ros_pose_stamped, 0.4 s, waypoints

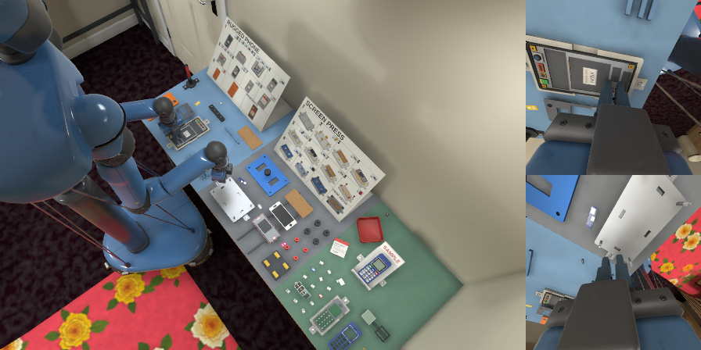R 367 -265 92, -1 0 -100, -71 -70 1, 13. L 336 55 22, 0 0 -100, -100 -1 0, 9. Base. Camera 147 -804 1407, 25 32 -92, 79 -61 0
right_pose: {position: {x: 0.3665, y: -0.2649, z: 0.0924}, orientation: {x: 0.923, y: -0.386, z: -0.002, w: 0.003}}
right_gripper: {position: 0.0125}
left_pose: {position: {x: 0.3361, y: 0.0548, z: 0.0224}, orientation: {x: -0.709, y: 0.705, z: -0.001, w: 0.002}}
left_gripper: {position: 0.0092}
base: {forward: 0.0000, left: 0.0000, turn_left: 0.000}

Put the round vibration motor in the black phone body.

right_pose: {position: {x: 0.3666, y: -0.2648, z: 0.0925}, orientation: {x: 0.923, y: -0.386, z: -0.002, w: 0.003}}
left_pose: {position: {x: 0.3361, y: 0.0549, z: 0.0224}, orientation: {x: -0.709, y: 0.705, z: -0.002, w: 0.002}}
left_gripper: {position: 0.0153}
base: {forward: 0.0000, left: -0.0001, turn_left: 0.000}
